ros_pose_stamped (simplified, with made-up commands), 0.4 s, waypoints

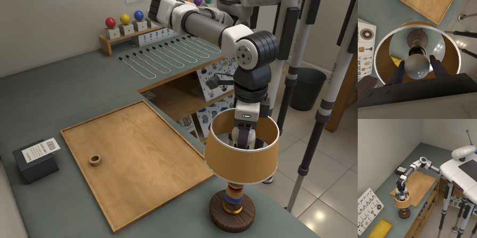R 367 537 310, 0 1 -100, -40 -92 -1, 62. Base. Camera 580 1016 762, -10 -78 -61, -99 14 -3
pose: {position: {x: 0.3673, y: 0.5373, z: 0.3096}, orientation: {x: -0.979, y: 0.204, z: 0.001, w: 0.003}}
gripper: {position: 0.0623}
base: {forward: 0.0000, left: 0.0000, turn_left: 0.000}

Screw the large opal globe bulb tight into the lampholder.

pose: {position: {x: 0.3678, y: 0.5384, z: 0.3100}, orientation: {x: -0.970, y: -0.243, z: -0.002, w: 0.004}}
base: {forward: 0.0001, left: 0.0001, turn_left: 0.000}
